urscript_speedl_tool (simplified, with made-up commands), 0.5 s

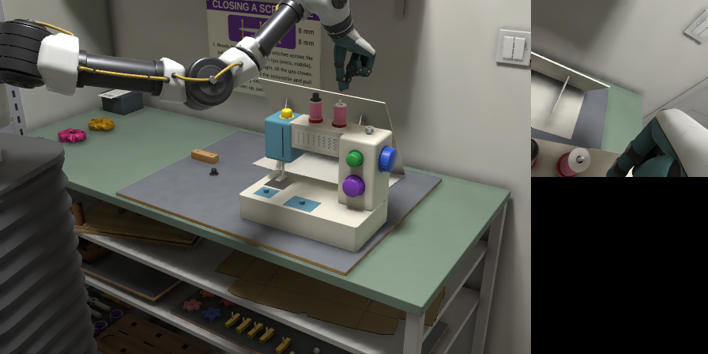R 174 400 1353, -12 99 -4, 81 12 57, 0, tips 15 37 125, 17 49 125, 6 43 74, -10 40 66, -21 39 59. Base. Camera 1570, -1 42 91, 100 2 0

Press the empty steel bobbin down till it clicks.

speedl(in_tool([-0.096, 0.063, 0.085, -0.20, -0.07, 0.02]), a=5)
rq_move(255)
set_thumb([0.000, 0.000, 0.000])
set_index([0.000, 0.000, 0.000])
set_middle([0.000, 0.000, 0.000])
set_ring([0.000, 0.000, 0.000])
set_little([0.000, 0.000, 0.000])
set_base([0.000, 0.000, 0.000])
